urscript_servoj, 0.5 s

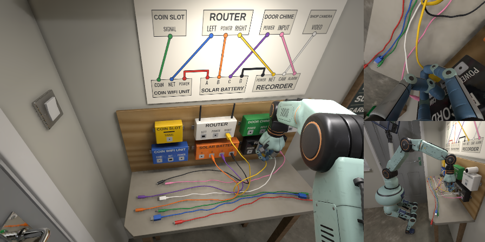R joints 24 35 72 3 62 -28, 534 -246 869, 0 -4 -100, 100 7 0, 12, tips 0 28 101, 6 3 144, -6 3 144. Torso joints 159. Base. Head -8 34. Camera 69 198 1428, 82 -11 -56, -13 -99 0
servoj([0.4117, 0.6083, 1.2503, 0.0443, 1.0869, -0.4902])
rq_move(234)
set_thumb([0.000, 0.028, 0.101])
set_index([0.006, 0.003, 0.144])
set_middle([-0.006, 0.003, 0.144])
set_torso([0.159])
set_base([0.000, 0.000, 0.0000])
set_head([-0.1318, 0.5947])

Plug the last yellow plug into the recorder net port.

servoj([0.4076, 0.6221, 1.2259, 0.0420, 1.0971, -0.4846])
rq_move(220)
set_thumb([0.000, 0.028, 0.100])
set_index([-0.012, 0.001, 0.133])
set_middle([0.013, 0.002, 0.133])
set_head([-0.1308, 0.5968])
